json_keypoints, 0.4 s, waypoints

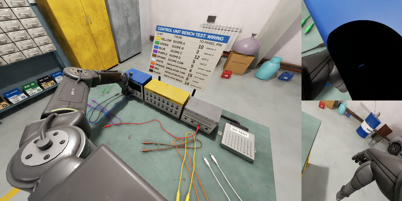R 380 -486 187, 2 5 -100, 87 -50 0, 81, tips 13 -10 103, 18 89 104, 3 90 105, -11 90 102, -24 88 86. L 541 522 34, 26 -56 -79, -1 -82 57, 1, tips 14 -29 90, 16 -47 92, 6 -38 53, -8 -36 47, -18 -35 43. Base. Head 35 46. Camera 117 47 605, 57 40 -72, 57 -82 0
{"right": {"points": [377.6, -491.2, 307.2, 336.7, -460.8, 187.5, 424.0, -510.8, 187.2], "thumb": [12.6, -10.5, 103.3], "index": [17.7, 89.1, 104.2], "middle": [3.3, 89.7, 105.3], "ring": [-10.5, 90.0, 102.2], "little": [-23.7, 87.9, 85.7]}, "left": {"points": [510.1, 589.0, 128.4, 541.2, 513.8, 39.6, 541.5, 531.0, 27.5], "thumb": [14.0, -29.0, 90.0], "index": [16.4, -47.3, 92.2], "middle": [5.6, -37.8, 53.2], "ring": [-8.1, -35.8, 46.6], "little": [-18.5, -35.1, 43.0]}, "base": [0.0, 0.0, 0.000], "head": [0.609, 0.802]}

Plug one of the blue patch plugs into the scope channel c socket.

{"right": {"points": [378.3, -491.6, 306.7, 337.3, -461.1, 187.0, 424.7, -511.1, 186.7], "thumb": [12.5, -10.3, 103.3], "index": [17.8, 89.0, 104.3], "ring": [-10.6, 89.9, 102.2]}, "left": {"points": [502.5, 596.6, 144.9, 529.5, 519.4, 56.0, 530.3, 541.5, 41.0], "thumb": [13.3, -24.3, 90.0], "index": [15.3, -52.7, 91.9], "middle": [5.6, -37.9, 53.1], "ring": [-8.2, -35.1, 47.1], "little": [-18.2, -35.1, 43.1]}, "base": [0.1, 0.0, 0.000], "head": [0.606, 0.802]}
